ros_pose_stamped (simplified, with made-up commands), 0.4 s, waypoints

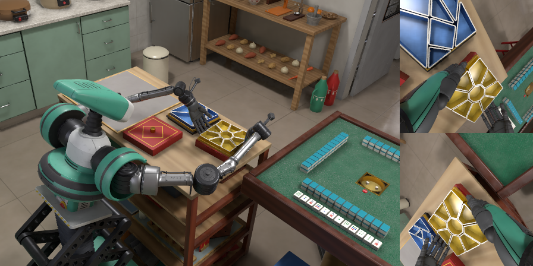R 688 -246 110, 0 97 -25, 36 -24 -90, 28, tips 55 104 74, 27 140 101, 5 154 102, -18 145 97, -39 119 90. L 677 -112 118, 18 -95 -26, -31 -31 90, 29, tips 56 -104 75, 27 -143 97, 5 -153 102, -18 -145 97, -40 -123 85. Base. Camera -537 -1148 1194, 60 55 -58, 71 -70 6
right_pose: {position: {x: 0.6876, y: -0.2456, z: 0.1098}, orientation: {x: -0.779, y: -0.143, z: -0.113, w: 0.600}}
right_gripper: {position: 0.0280}
right_thumb: {thumb_x: 0.0553, thumb_y: 0.1040, thumb_z: 0.0742}
right_index: {index_x: 0.0265, index_y: 0.1404, index_z: 0.1008}
right_middle: {middle_x: 0.0046, middle_y: 0.1536, middle_z: 0.1020}
right_ring: {ring_x: -0.0175, ring_y: 0.1447, ring_z: 0.0973}
right_little: {little_x: -0.0390, little_y: 0.1194, little_z: 0.0896}
left_pose: {position: {x: 0.6773, y: -0.1115, z: 0.1176}, orientation: {x: 0.791, y: -0.073, z: 0.168, w: 0.584}}
left_gripper: {position: 0.0295}
left_thumb: {thumb_x: 0.0560, thumb_y: -0.1037, thumb_z: 0.0746}
left_index: {index_x: 0.0270, index_y: -0.1430, index_z: 0.0971}
left_middle: {middle_x: 0.0046, middle_y: -0.1535, middle_z: 0.1021}
left_ring: {ring_x: -0.0178, ring_y: -0.1450, ring_z: 0.0972}
left_little: {little_x: -0.0400, little_y: -0.1229, little_z: 0.0854}
base: {forward: 0.0000, left: 0.0000, turn_left: 0.000}

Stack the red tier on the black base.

right_pose: {position: {x: 0.6857, y: -0.2300, z: 0.1024}, orientation: {x: -0.779, y: -0.143, z: -0.113, w: 0.600}}
right_gripper: {position: 0.0290}
right_thumb: {thumb_x: 0.0554, thumb_y: 0.1039, thumb_z: 0.0742}
right_index: {index_x: 0.0267, index_y: 0.1438, index_z: 0.0958}
right_middle: {middle_x: 0.0046, middle_y: 0.1540, middle_z: 0.1016}
right_ring: {ring_x: -0.0176, ring_y: 0.1447, ring_z: 0.0972}
right_little: {little_x: -0.0391, little_y: 0.1215, little_z: 0.0869}
left_pose: {position: {x: 0.6776, y: -0.1273, z: 0.1103}, orientation: {x: 0.791, y: -0.073, z: 0.168, w: 0.584}}
left_gripper: {position: 0.0290}
left_thumb: {thumb_x: 0.0558, thumb_y: -0.1038, thumb_z: 0.0746}
left_index: {index_x: 0.0269, index_y: -0.1428, index_z: 0.0971}
left_middle: {middle_x: 0.0047, middle_y: -0.1536, middle_z: 0.1019}
left_ring: {ring_x: -0.0177, ring_y: -0.1450, ring_z: 0.0972}
left_little: {little_x: -0.0393, little_y: -0.1222, little_z: 0.0859}
base: {forward: 0.0000, left: 0.0001, turn_left: 0.000}
